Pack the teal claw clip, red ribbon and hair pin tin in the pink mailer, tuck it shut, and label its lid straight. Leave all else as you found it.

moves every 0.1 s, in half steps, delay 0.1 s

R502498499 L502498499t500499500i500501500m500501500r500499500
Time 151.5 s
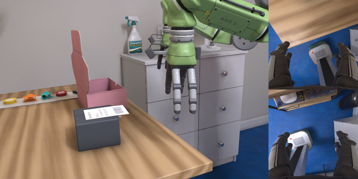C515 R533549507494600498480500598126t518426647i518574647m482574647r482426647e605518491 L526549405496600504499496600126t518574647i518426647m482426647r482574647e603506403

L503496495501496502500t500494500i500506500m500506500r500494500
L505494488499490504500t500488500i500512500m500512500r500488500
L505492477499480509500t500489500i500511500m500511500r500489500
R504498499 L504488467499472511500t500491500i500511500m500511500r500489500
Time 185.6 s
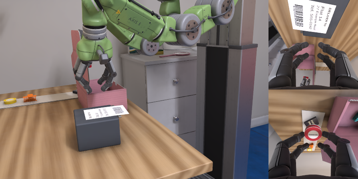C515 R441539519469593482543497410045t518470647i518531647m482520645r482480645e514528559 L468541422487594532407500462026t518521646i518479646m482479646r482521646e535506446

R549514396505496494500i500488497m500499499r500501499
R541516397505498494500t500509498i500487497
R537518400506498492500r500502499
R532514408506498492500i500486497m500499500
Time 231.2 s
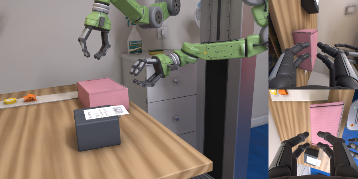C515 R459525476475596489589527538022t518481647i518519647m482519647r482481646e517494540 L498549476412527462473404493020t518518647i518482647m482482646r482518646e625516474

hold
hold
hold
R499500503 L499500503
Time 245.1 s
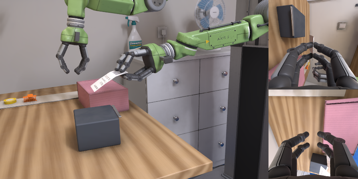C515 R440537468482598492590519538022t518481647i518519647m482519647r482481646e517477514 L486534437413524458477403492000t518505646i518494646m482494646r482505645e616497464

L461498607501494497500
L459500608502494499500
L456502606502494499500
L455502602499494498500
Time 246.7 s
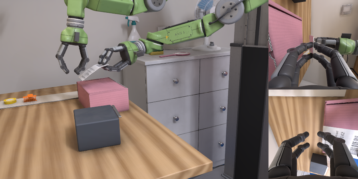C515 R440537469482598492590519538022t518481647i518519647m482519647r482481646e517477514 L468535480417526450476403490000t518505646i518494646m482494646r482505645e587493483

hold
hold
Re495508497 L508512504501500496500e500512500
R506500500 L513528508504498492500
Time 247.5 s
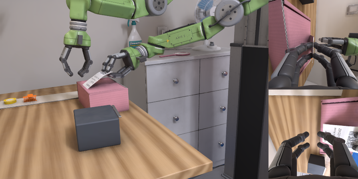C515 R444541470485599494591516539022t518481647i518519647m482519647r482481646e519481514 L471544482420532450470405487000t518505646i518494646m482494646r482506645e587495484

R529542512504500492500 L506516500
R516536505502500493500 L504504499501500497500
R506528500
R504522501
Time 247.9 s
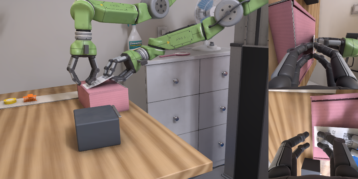C515 R449549472491599495591511540022t518481647i518519647m482519647r482481646e521484515 L472547482421535450467407486000t518505646i518494646m482494646r482506646e586495484

R504512501
hold
hold
hold
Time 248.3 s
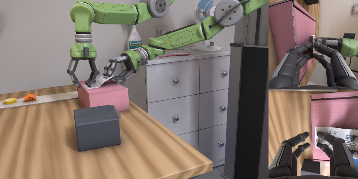C515 R448551472491599495591511540020t518481647i518517646m482517646r482481646e520484515 L472547482421536450467407486000t518505646i518494646m482494646r482506646e586495484

R504508501m500503501 L502494499t500492496i500511495m500512494r500491496
R504510501i500503501 L500492500499500503500t500497499i500504499m500504499r500497499
Ri500503502m500504501 L500490500t500501500i500499500m500499500r500501500
L504492501499500504500t500501500i500499500m500499500r500501500
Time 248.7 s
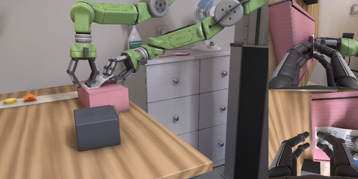C515 R448551472491599495591511540020t518481647i518517645m482517646r482481646e520483515 L472546482421535450468406486000t518506646i518493646m482494646r482506646e586495484

Ri500504502m500504502 L504494501t500502499i500498499m500498499r500502499
Rm500505502 L507496502t500502499i500498499m500499499r500503500
L507496502t500506500i500495500m500496499r500506500
Ri500504503 L507498502t500507501i500493501m500495499r500508501
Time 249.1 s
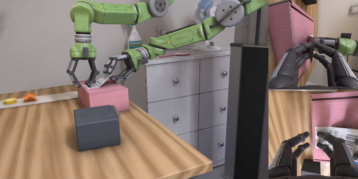C515 R448551472491599495591510540020t518481647i518518646m482518646r482481646e520483515 L472545482420533450469406486002t518509645i518490646m482488647r482509646e587495484

Ri500505503m500505502 L508498504t500506501m500495499
L508498504m500497498
Rm500505502 L508498504t500502500
Rm500505502 L508498504i500499500m500502498
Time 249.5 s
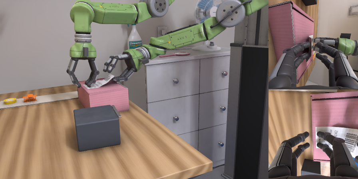C515 R448551472490599496591511540021t518481647i518518646m482518646r482481646e520483515 L473545482420533450470406486015t518516646i518484647m482479647r482516646e588495484

L508498506m500504498r500501500
R507512502500500500500i500505502m500505502 L510498505
Rm500505502 L510498505m500505498
Ri500505502m500505502 L510500505m500506497
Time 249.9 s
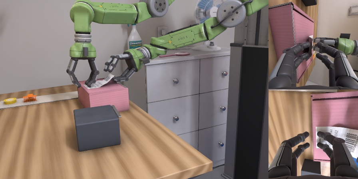C515 R448550471490599496591510539022t518481647i518519647m482519647r482481646e520483515 L474545483420533449470406486017t518516646i518484647m482479647r482516646e588496483

L508500506500502500500m500507497
Lm500503500
Lm500499501
Lm500498502
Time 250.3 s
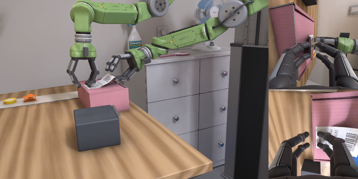C515 R448551472490599496591511539021t518481647i518519647m482519647r482481646e520483515 L475545484420533450470406487017t518516646i518484647m482485645r482517646e590496483

hold
hold
hold
hold
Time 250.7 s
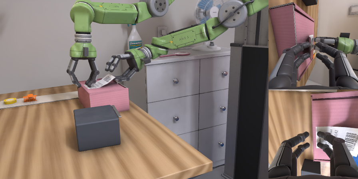C515 R448551472490599496591511539021t518481647i518519647m482519647r482481646e520483515 L475545483420533450470406487017t518516646i518484647m482483647r482517646e590496483

hold
L502500499
L504500501
L507500502
L509498501
Ri500506502 L509498501
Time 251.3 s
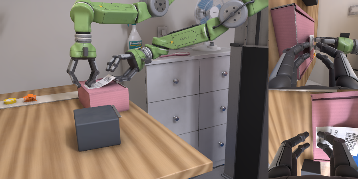C515 R448551472490599496591511539021t518481647i518519647m482519647r482481646e520483515 L476545484420533450470406487017t518516646i518484647m482483647r482517646e590496483

L511500503
L514500504
L517500507
L527500512
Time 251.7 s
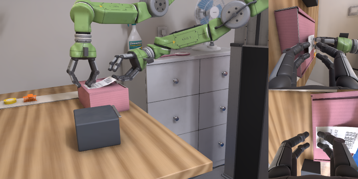C515 R448551472490599496591511540022t518481647i518519647m482519647r482481646e520483515 L478545485420533450470406487017t518516646i518484647m482483647r482517646e592497483

L538506513
L537524511501506502500
R507510502m500505501 L530540507503510501500
R509502501 L521554502504514501500
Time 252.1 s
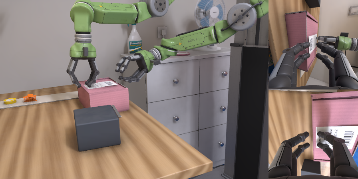C515 R448551472490599496591511540022t518481647i518519647m482519647r482481646e520483515 L485549487418533453470406487017t518516646i518484647m482483647r482517646e598499482

R510494497 L513556500507514502500
R509492489 L508550498504512501500
R510494484m500499500 L501536497504510501500
R512502492i500497499m500496499 L492526494
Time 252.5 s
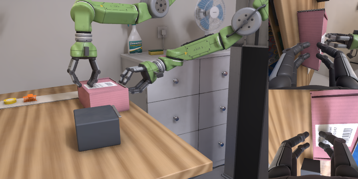C515 R449550470491599496591510540027t518481647i518524648m482524648r482481646e521484514 L487560488414534461469406487017t518516646i518484647m482483647r482517646e601503479

R518510503i500495498 L487516492
R536510516 L490506495
R556508524i500498499m500499500
R567506527
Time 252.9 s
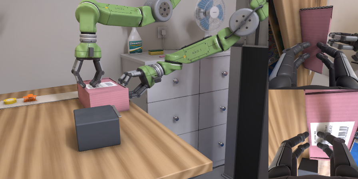C515 R454551471490599496591511539020t518481647i518518646m482518646r482481646e524488515 L484563487414534463469406486017t518516646i518484647m482483647r482517646e599504479

R568504529i500501501
R564500528i500502501m500503501
R550494524i500502501m500503501
R505484509
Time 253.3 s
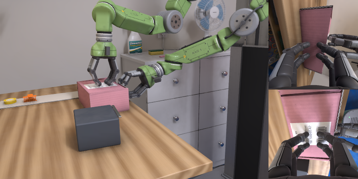C515 R468551477490599495591511540021t518481647i518518646m482519646r482481646e536500522 L484563487414534463469406486017t518516646i518484647m482483647r482517646e599504479

R456476495
R422482487m500499500 L501500497
R411494484
R428504485
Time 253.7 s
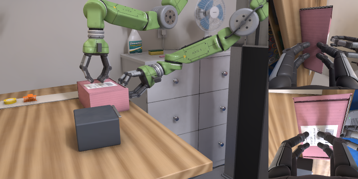C515 R457548476491599496591510540022t518481647i518519647m482519647r482481646e530495520 L484563486414534463469406486017t518516646i518484647m482483647r482517646e599504479

R455508491
R492514501
R519514508
R543510518
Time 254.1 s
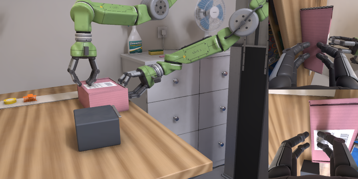C515 R449551475491600496591510540021t518481647i518518646m482518646r482481646e521485517 L484563486414534463469406486017t518516646i518484647m482483647r482517646e599504479

R560506525m500502500
R565504527
R565504527m500503501
R558504524i500503501
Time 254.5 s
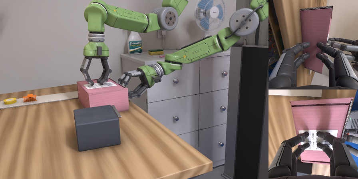C515 R460551480490599495591511539020t518481647i518518646m482518646r482481646e531497522 L484563486414534463469406486017t518516646i518484647m482483647r482517646e599504479

R548504518
R531502511
R514502504i500503501
Rm500503501
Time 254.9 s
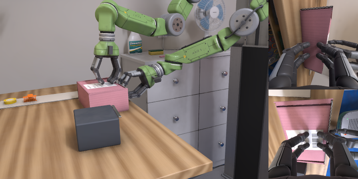C515 R468551483490599495591511540021t518481647i518518646m482518646r482481646e539503526 L484563486414534463469406486017t518516646i518484647m482483647r482517646e599504479

Ri500503501
R503498501t500497500i500506501m500505501r500498500 L504498501
R503482501t500491500i500512501m500512501r500492500 L519492507
R501460504t500487500i500519500m500519500r500487500 L535484512t500503500i500497500m500497500r500503500
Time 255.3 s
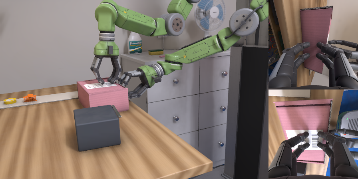C515 R468551483491599496591510540026t518479647i518521647m482521647r482480646e539503526 L485563487414534463469406486017t518516646i518484647m482483647r482517646e599504479

R497442522497500505500t500484500i500517499m500517499r500483500 L549474508499500498500t500509500i500491500m500492500r500509500
R491436545495500510500i500509499m500509499r500488500 L558466496501500497500t500514500i500486500m500486500r500514500
R485440566494500514500 L562458484503500495500t500517500i500483500m500483500r500517500
R479444578493500517500 L562454472502500493500t500513500i500486500m500486500r500514500
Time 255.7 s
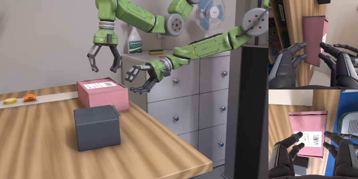C515 R466539490485599493591516539060t518463647i518538646m482538647r482464647e539504528 L495557487414537464467407485039t518528646i518473647m482473647r482527647e609504476

R475446586493500519500 L564450463504500492500
R475448586493502519500 L562450457504498492500
R476448583493502519500 L560452458504498492500
R477452579493500517500e498512532 L555456462502498493500e555464470
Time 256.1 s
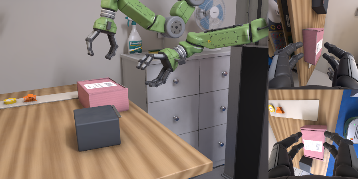C515 R460528508472595487587531537060t518462647i518538646m482538646r482463646e541506537 L509547479417543465461410483059t518538646i518463647m482463647r482538646e625500466

R483462560494500514500 L543464470503498495500
R489476539497500509500 L529476478501500496500
R495486518 L515488487
L505496496
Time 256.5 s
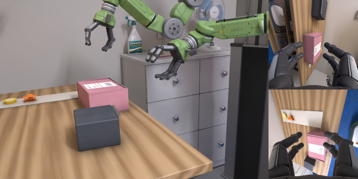C515 R457520520463591484584540536060t518462647i518538646m482538646r482463646e541508543 L517540474419547466457412481060t518538646i518462647m482462647r482538646e635494461

hold
hold
hold
hold
L504500501
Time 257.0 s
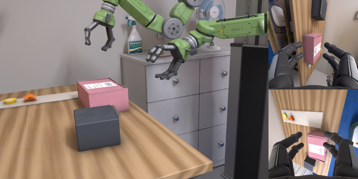C515 R456520520463592484584540536060t518462647i518538646m482538646r482463646e541508543 L517540473419547466457412482060t518538646i518462647m482462647r482538646e635494461

hold
hold
hold
L503498501
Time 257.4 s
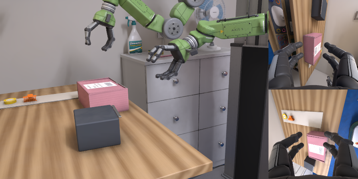C515 R457520520463592484584540536060t518462647i518538646m482538646r482463646e541508543 L517540474419547465457412482060t518538646i518462647m482462647r482538646e635494461

hold
hold
hold
hold
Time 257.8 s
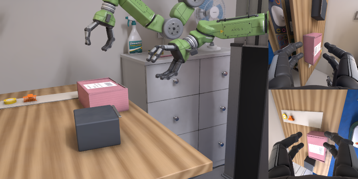C515 R457520520463592484584540536060t518462647i518538646m482538646r482463646e541508543 L517540474419547465457412482060t518538646i518462647m482462647r482538646e635494461

hold
hold
hold
hold
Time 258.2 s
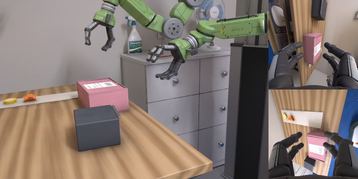C515 R457520520463592484584540536060t518462647i518538646m482538646r482463646e541508543 L517540474419547465457412482060t518538646i518462647m482462647r482538646e635494461

done
